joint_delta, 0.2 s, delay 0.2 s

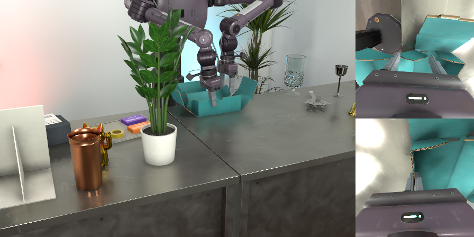R joints 87 16 -113 76 -58 8 61, 527 -34 55, 0 17 -99, -100 -1 0, 3. L joints 92 31 -115 111 -67 -6 78, 391 107 72, -1 0 -100, 100 1 -1, 78. Torso joints 868. Base. Camera 1971 -788 603, -87 35 -36, 38 92 -1

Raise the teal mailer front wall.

R494497496493505501495498 L507490509458495521473499
